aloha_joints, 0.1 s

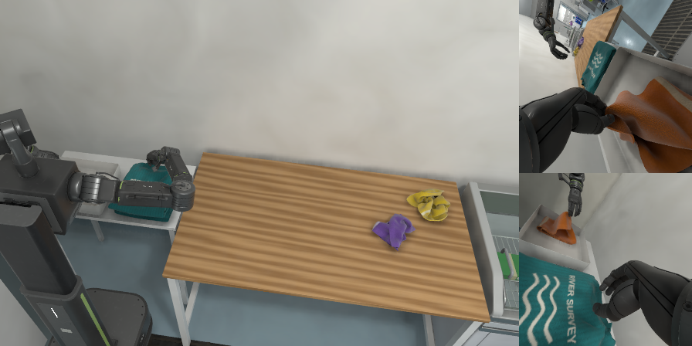R joints 37 79 -51 113 -74 38 140, 474 -260 224, 12 17 -98, 56 80 21, 22, tips 13 22 104, 18 57 105, 3 57 105, -10 57 102, -24 59 92. L joints 71 73 -97 114 100 -32 -72, 456 235 155, 36 0 -93, 2 100 0, 0, tips 20 -45 101, 18 -59 105, 7 -45 107, -10 -47 102, -24 -48 92. Torso joints 822. Base. Camera -860 -888 1651, 69 7 -72, 13 -99 3
[1.234, 1.274, -1.691, 1.988, 1.739, -0.564, -1.248, 0.00, 0.020, -0.045, 0.101, 0.018, -0.059, 0.105, 0.007, -0.045, 0.107, -0.010, -0.047, 0.102, -0.024, -0.048, 0.092, 0.650, 1.374, -0.888, 1.965, -1.297, 0.662, 2.452, 0.28, 0.013, 0.022, 0.104, 0.018, 0.057, 0.105, 0.003, 0.057, 0.105, -0.010, 0.057, 0.102, -0.024, 0.059, 0.092, 0.822, 0.000, 0.000, 0.000]

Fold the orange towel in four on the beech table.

[1.239, 1.354, -1.692, 2.100, 1.660, -0.538, -1.179, 0.00, 0.017, -0.066, 0.088, 0.017, -0.046, 0.101, 0.004, -0.034, 0.100, -0.010, -0.047, 0.102, -0.024, -0.048, 0.092, 0.650, 1.374, -0.888, 1.965, -1.298, 0.661, 2.453, 0.28, 0.013, 0.022, 0.104, 0.018, 0.057, 0.105, 0.003, 0.058, 0.105, -0.010, 0.057, 0.102, -0.024, 0.060, 0.092, 0.822, 0.000, 0.000, 0.000]
